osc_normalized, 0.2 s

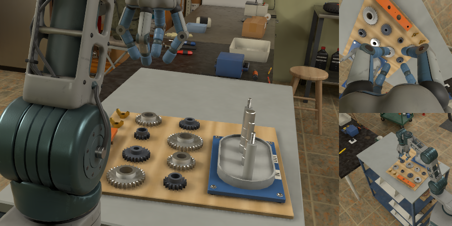R 606 -89 215, -1 0 -100, 99 -13 -1, 49, tips 0 -34 157, 34 0 158, 0 34 158, -34 0 158. Base. Camera -221 -210 436, 92 8 -39, 11 -99 5

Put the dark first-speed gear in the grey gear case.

[0.066, 0.054, -0.150, -0.002, -0.006, -0.237, 0.39, 0.000, 0.000, 0.000, 0.000, 0.000, 0.000, 0.000, 0.000, 0.000, 0.000, 0.000, 0.000, 0.000, 0.000, 0.000]
